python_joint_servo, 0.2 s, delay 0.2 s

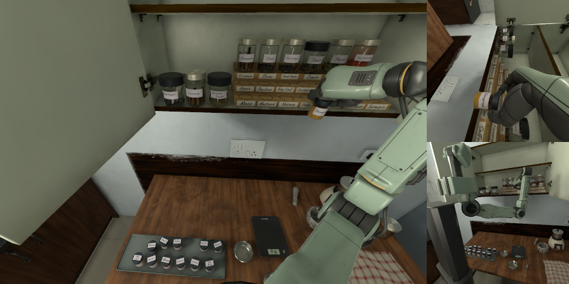R joints 29 68 103 72 -111 -68, 669 -91 806, 79 9 -60, 0 99 14, 25, tips 19 25 149, 20 86 150, 8 54 75, -13 52 67. Torso joints 771. Base. Head 24 38. Camera 109 35 1004, 72 32 -62, 40 -92 0
arm.servo_j([0.511, 1.190, 1.806, 1.264, -1.937, -1.181])
arm.gripper.move(0.025)
arm.move_thumb(0.019, 0.025, 0.149)
arm.move_index(0.020, 0.086, 0.150)
arm.move_middle(0.008, 0.054, 0.075)
arm.move_ring(-0.013, 0.052, 0.067)
torso.move(0.771)
base.move(0.000, 0.000, 0.000)
head.move(0.415, 0.664)

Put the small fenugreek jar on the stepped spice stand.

arm.servo_j([0.485, 1.356, 1.522, 1.190, -1.916, -1.309])
arm.gripper.move(0.011)
arm.move_thumb(0.021, 0.046, 0.144)
arm.move_index(0.023, 0.066, 0.145)
arm.move_ring(-0.013, 0.052, 0.068)
